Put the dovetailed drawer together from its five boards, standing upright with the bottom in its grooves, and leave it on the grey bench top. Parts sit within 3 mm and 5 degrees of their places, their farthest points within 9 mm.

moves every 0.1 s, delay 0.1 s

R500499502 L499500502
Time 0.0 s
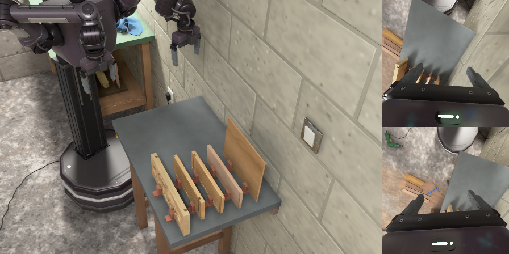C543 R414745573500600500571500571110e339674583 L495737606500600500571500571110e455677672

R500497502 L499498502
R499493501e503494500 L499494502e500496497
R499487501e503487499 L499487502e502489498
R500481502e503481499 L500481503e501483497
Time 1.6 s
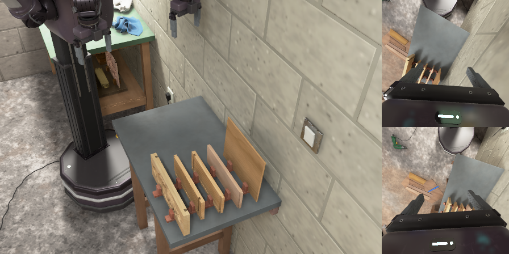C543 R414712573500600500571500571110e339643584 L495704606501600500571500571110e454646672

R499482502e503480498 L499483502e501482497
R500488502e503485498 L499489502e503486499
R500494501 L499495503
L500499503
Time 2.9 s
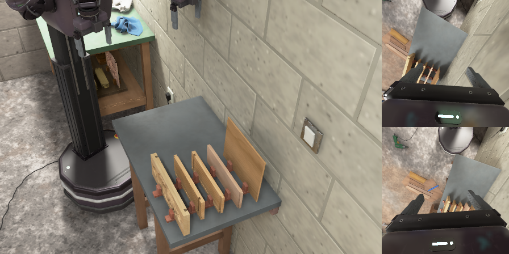C543 R415705573500600500569500573110e340635581 L496697608500600500569500572110e454637673

B502472537
B503467543
B504463549
B505459555
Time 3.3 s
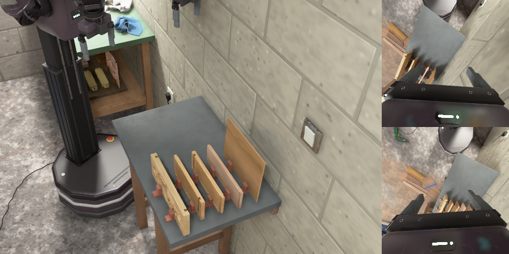C543 R420705569500600500560500580110e344635569 L496697613500600500561500580110e447637672

B506455560
B506452564
B506449568
B507446573
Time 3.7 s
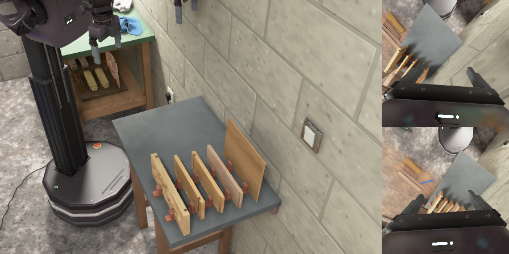C543 R429705564500600500545500589110e355635550 L496697621500600500545500589110e437637671

R498499501 B508444576
B508442578
L499500501 B508440579
B508439581
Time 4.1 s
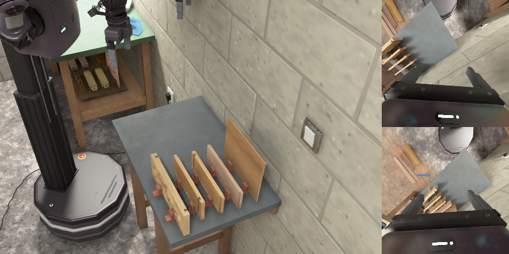C543 R441705561500600500523500597110e372635530 L493697632500600500523500597110e425637666

B508439582
B508440581
B509440581
B509441579
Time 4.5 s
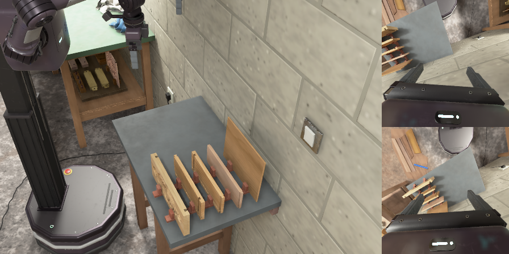C543 R455705560500600500498500600110e396635513 L488697641500600500498500600110e413637658

B508442577
B507444575
B507447572
B506449568
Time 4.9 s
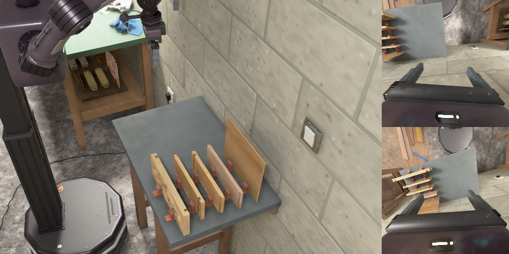C543 R469705563500600500474500597110e422635503 L481697650500600500475500597110e404637648

B505453563
B505456559
B505460553
B504464548
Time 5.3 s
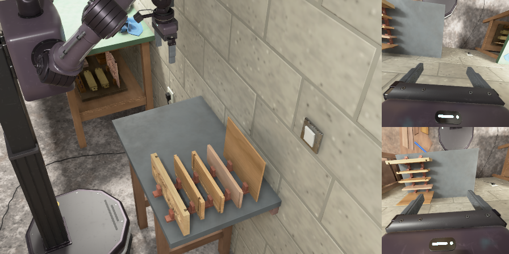C543 R478705567500600500456500590110e445634500 L473697655500600500456500590110e398637638

B503469542
B502474535
B502479528
B501484521
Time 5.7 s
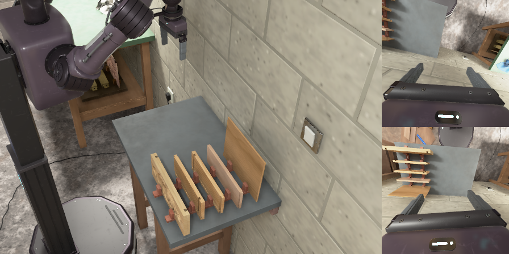C543 R485705571500600500444500583110e460634500 L468697658500600500444500583110e395637631

B501489514
B500495507
hold
hold
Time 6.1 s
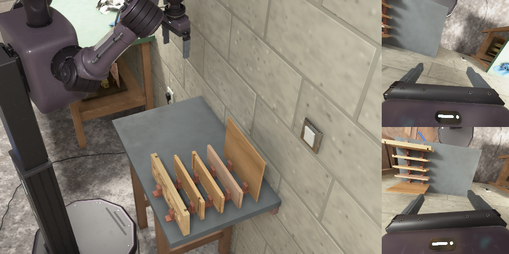C543 R487705573500600500440500580110e466634501 L466697659500600500441500580110e395637628

hold
hold
hold
L497502499500503500460
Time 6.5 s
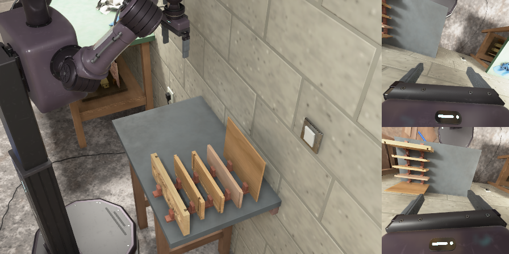C543 R486705573500600500440500580110e465635501 L466697659500600500441500580110e395637628

L494505499500507500460
L490510500500513500460e486494510
L487515500500520500500e482492512
L484520500500527500460e480495516
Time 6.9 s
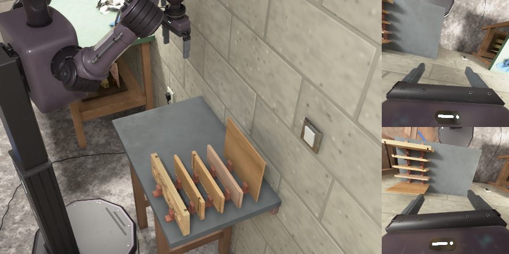C543 R487705573500600500440500580110e465634501 L465699659500600500450499587096e391635631

L482525499500533499469e480498519
L480530499500539500500e481504523
L479532499500543500500e484509526
L479532500500544500500e485512527
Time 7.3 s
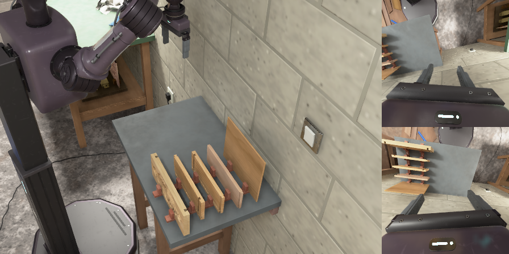C543 R486705573500600500440500580110e466635501 L457710658500600501497499600053e381634640

L478532500500543500500e486514526
L477533499500543500500e487516525
L477533499500544500500e488519524
L478532499500544501500e490520522
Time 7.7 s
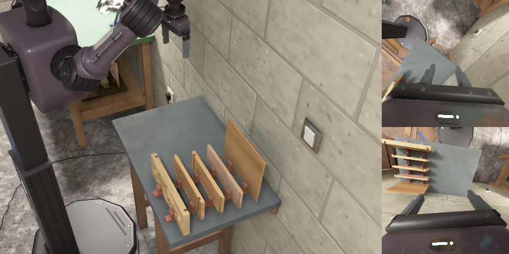C543 R486705573500600500440500580110e466634501 L448725658500600500560499580050e372639652

L478532499500544501500e491519520
L479532499500544500500e490520519
L479533499500544500500e489523519
L478533499500544500500e490522516
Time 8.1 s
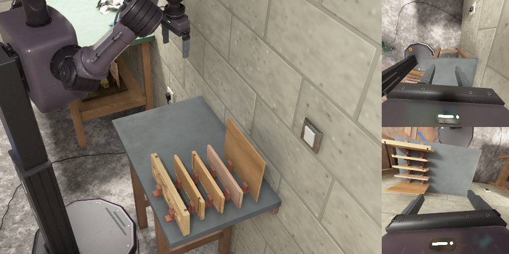C543 R486705573500600500440500580110e466634501 L439740658500600500597500525050e367648661

L478532499500544500500e490522515
L478532499500545500500e491523514
L479531499500544500500e491522512
L480529498500541500500e490525512
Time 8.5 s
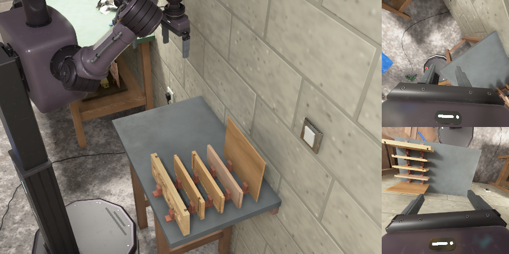C543 R486705573500600500440500580110e466634501 L430755658500600500591500458050e361658668

L482525498500536500500e492521509
L485520499500530500500e493518507
L488515499500524500500e495514505
L492510499500516500500
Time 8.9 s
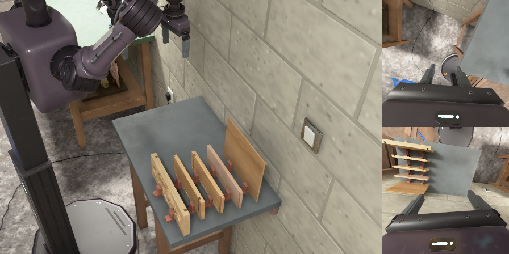C543 R486705573500600500440500580110e466635501 L422766658500600500556500417050e356667672

L495506499500509500500
L498502499500504500500
hold
hold
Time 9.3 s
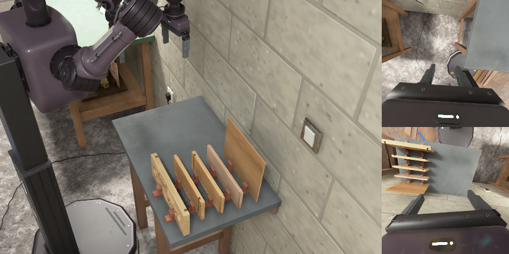C543 R486705573500600500440500580110e466635501 L420770658500600500541500409050e355669673

hold
hold
L499499498
L498498498
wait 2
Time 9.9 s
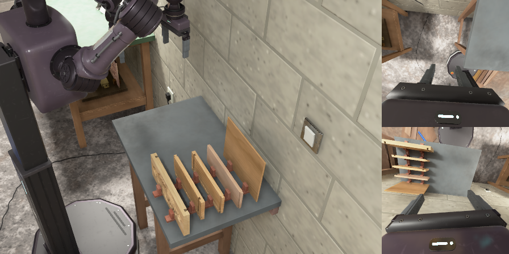C543 R486705573500600500440500580110e466635501 L420769658500600500541500409050e354669673

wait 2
R500500498500499500500
R501501497500498500500
R502501496500496500500
R503502495501494499500
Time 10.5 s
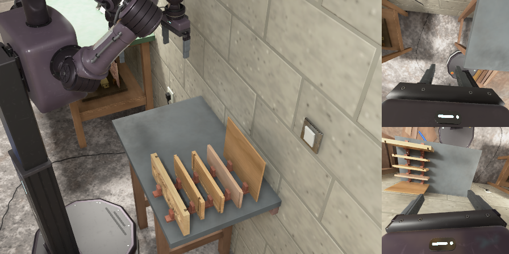C543 R487705573500600500439500579110e466635500 L420769658500600500541500409050e354669673

R505503494501492499500
R506504493500491499500
R507505492500489499500e498499498
R508506491501487499500e498499496
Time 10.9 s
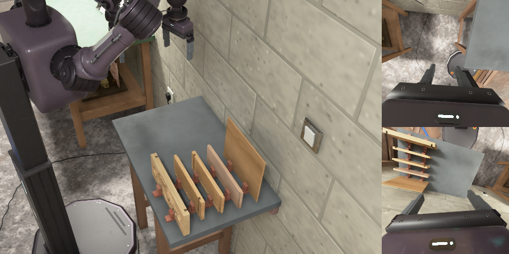C543 R489707571501600500430500572110e466635499 L420769658500600500541500409050e354669673

R509506490501486500500e499500494
R509507488501484500500e500501494
R509509487501483499500e499502493
R510509487501481498500e499502492
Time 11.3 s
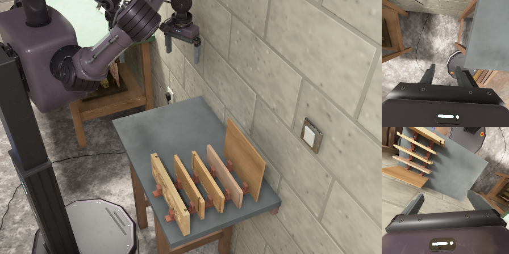C543 R493710567501600502416500555110e465635495 L420769658500600500541500409050e354669673

R510510486501480499500e499502492
R510511485501479499500e499502491
R509513485502477499500e499503490
R508514484502475499500e499504489
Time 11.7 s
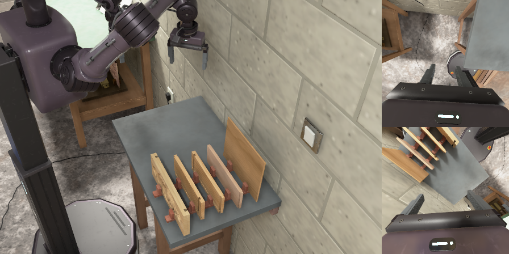C543 R498715561502600504404500527110e464636490 L420769658500600500541500409050e354669673

R508514484502474498500e499504489
R506515484503473498500e498504488
R505517484503473498500e499505488
R504518484503472498500e499506488
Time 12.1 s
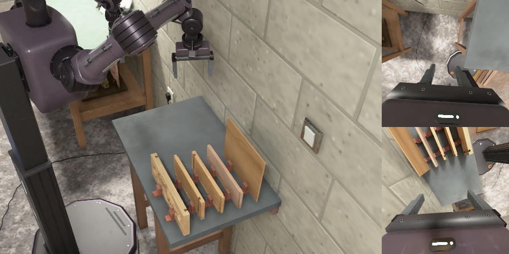C543 R502722555501600508401502487110e463638483 L420769658500600500541500409050e354669673

R502519484504470498500e499507488
R500519485504469498500e498507488
R499519485505469497500e498507488
R498520485505469496500
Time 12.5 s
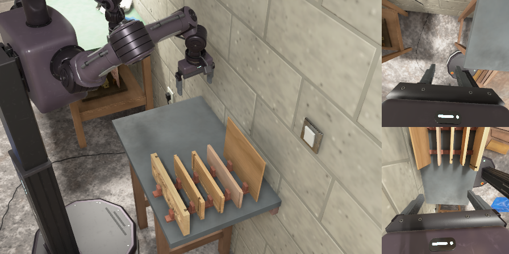C543 R503730548499599514416507445110e461641477 L420769658500600500541500409050e354669673

R496520486505469495500
R496519485505469495500
R496518484505470494500
R495517483505470493500
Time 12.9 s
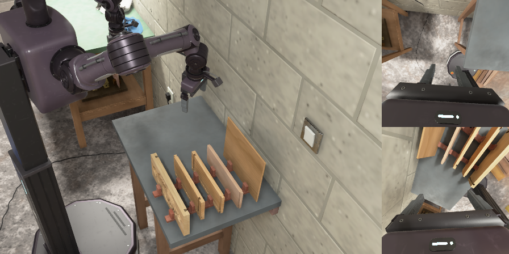C543 R503739542496598521451517414110e460645470 L420769657500600500541500409050e354669673

R495516482503471492500
R496515479502472491500e493507488
R497513477501473490500e492509486
R497512474499473490500e492509486
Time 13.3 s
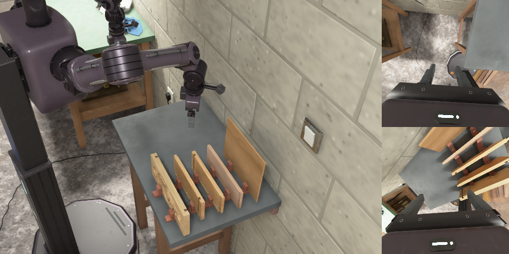C543 R501747534497597525495525403110e456649463 L420769657500600500541500409050e354669673

R496512472497474490500e492509487
R496512472496475491500e492510487
R495511471495475492500e492510488
R494511472494475492500e491511487
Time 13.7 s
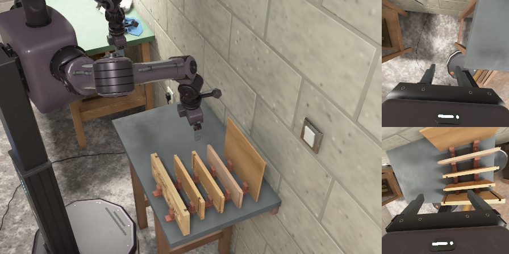C543 R500753522502598522536520409110e451653456 L420769657500600500541500409050e354669673

R492511474494475493500e492512488
R490511476494474495500e493512489
R489511478494475496500e494513490
R489511481495475496500e494514490
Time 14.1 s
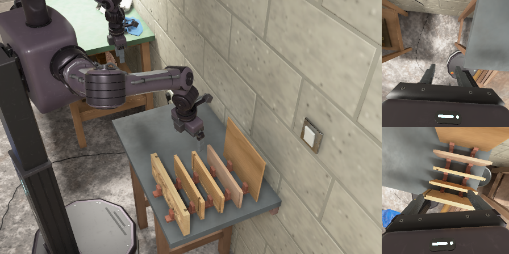C543 R498758511505599515570508429110e447657451 L420769657500600500541500409050e354669673

R488511483495475497500e495514491
R487511485495476498500e497514492
R487511487495477499500e498514493
R487510489496477499500e498513494
